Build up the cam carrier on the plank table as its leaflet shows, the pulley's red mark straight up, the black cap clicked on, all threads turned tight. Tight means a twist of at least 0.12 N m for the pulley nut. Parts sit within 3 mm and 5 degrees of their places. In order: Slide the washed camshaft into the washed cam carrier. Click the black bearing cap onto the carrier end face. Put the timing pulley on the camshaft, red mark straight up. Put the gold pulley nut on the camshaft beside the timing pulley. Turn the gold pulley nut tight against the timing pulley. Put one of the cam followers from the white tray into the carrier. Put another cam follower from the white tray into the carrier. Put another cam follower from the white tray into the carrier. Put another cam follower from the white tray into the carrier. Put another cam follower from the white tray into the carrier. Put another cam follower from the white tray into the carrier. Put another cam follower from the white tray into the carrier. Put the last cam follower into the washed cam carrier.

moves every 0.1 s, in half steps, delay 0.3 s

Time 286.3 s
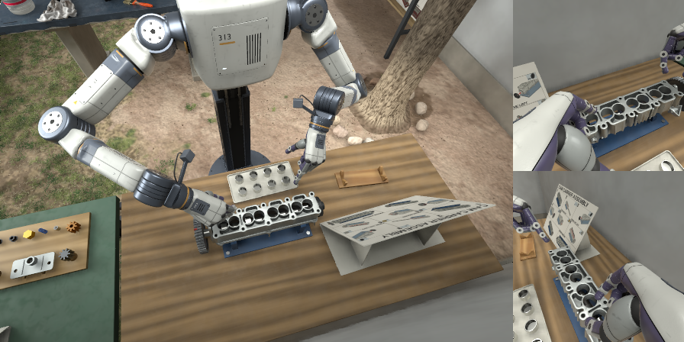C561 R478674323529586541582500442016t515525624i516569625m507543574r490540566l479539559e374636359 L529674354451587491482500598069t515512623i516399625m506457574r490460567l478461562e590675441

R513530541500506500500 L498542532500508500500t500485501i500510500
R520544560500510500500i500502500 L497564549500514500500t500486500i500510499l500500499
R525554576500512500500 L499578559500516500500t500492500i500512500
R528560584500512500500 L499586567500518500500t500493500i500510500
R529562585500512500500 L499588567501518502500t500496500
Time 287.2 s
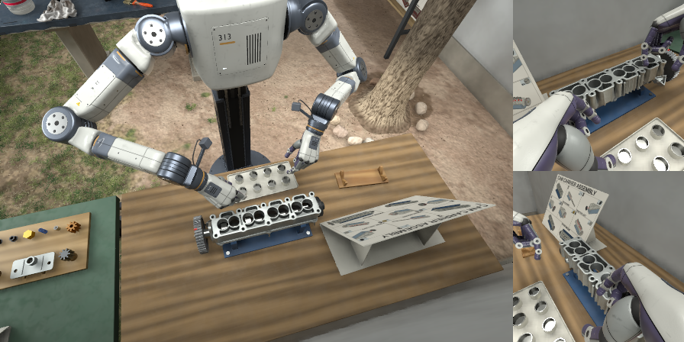C561 R485687341533586538575500434030t515515624i515578625m507544574r490540566l479539559e372641364 L528693369451587498496500600032t515486624i515421625m506457574r490460566l479461559e594672463

R528562584498512501500 L499552540500512500500
R529560581498512501500 L499532524i499495500
R528558577498512501500 L499514510
R522550566500512500500
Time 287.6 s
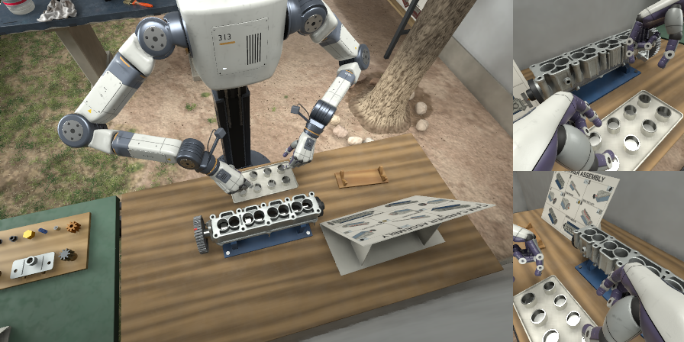C561 R491699357537586535569500428030t515515624i515578625m507544574r490540566l479539559e374652369 L528709381450587504507500600023t516480624i516428625m506457574r490460566l479461559e596666475

R516536549500508500500 L500500500
R509522530
hold
hold
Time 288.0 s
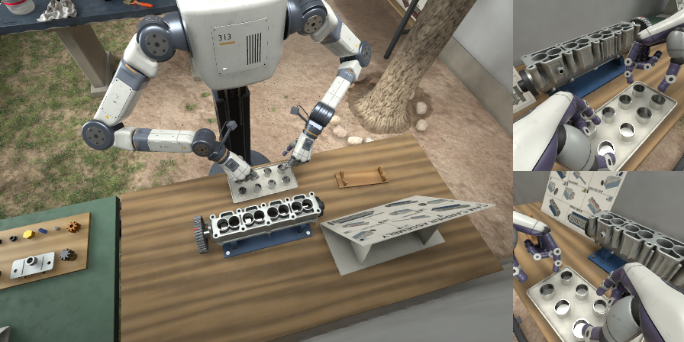C561 R496710372539586532563500423030t515515624i515578625m507544574r490540566l479539559e378666380 L528713384450587505510500600029t515484624i515423625m506457574r490460566l479461559e597665477

hold
hold
R500516500 L500516500
R498534501 L498534501
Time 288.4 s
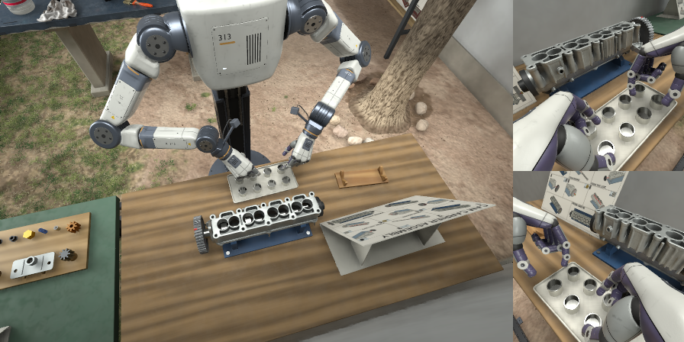C561 R497713376539586531562500422030t515515624i515578625m507544574r490540566l479539559e379670384 L528713384450587505510500600029t515484624i515423625m506457574r490460566l479461559e597665477

R498550501 L498550501
R498552501 L498554501
R498548501 L498548501
R498542501 L498540501
